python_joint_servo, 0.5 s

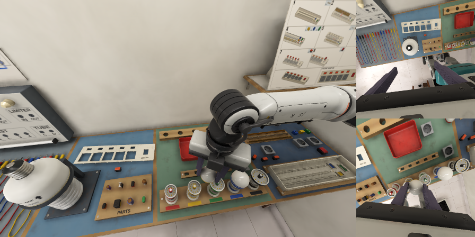R joints 91 38 -87 133 -87 93 -58, 303 -119 157, 0 -1 -100, -46 -89 1, 47. L joints 10 124 30 108 -41 112 -146, 268 350 450, 0 0 -100, 0 -100 0, 128. Torso joints 375. Base. Head -6 43. Camera 153 -8 550, 73 -7 -68, -10 -99 0
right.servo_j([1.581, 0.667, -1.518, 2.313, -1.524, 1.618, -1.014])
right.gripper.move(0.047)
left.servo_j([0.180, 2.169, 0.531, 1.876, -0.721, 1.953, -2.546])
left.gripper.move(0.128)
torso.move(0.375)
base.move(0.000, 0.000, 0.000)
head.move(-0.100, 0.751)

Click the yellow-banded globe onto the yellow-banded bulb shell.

right.servo_j([1.537, 0.516, -1.586, 2.284, -1.612, 1.564, -0.893])
right.gripper.move(0.038)
left.servo_j([0.181, 2.165, 0.529, 1.879, -0.721, 1.953, -2.545])
